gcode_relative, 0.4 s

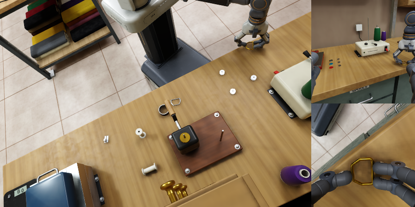R 579 30 13, 2 0 -100, 79 62 1, 26, tips 0 -23 129, 12 20 130, -12 21 130. L 463 408 204, 80 -60 -7, -60 -79 -9, 126, tips 0 75 145, 12 -74 147, -12 -74 147. Camera 878 -541 779, -45 10 -88, 62 75 -23

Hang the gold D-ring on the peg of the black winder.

T1 G91 G1 X19.0 Y-24.4 Z27.0 A-1.1 B-4.2 C-14.8 S11.4
T1 M100 (thumb) 0.0 2.9 -0.6
T1 M100 (index) 0.0 -2.3 0.1
T1 M100 (middle) 0.0 -2.3 0.1
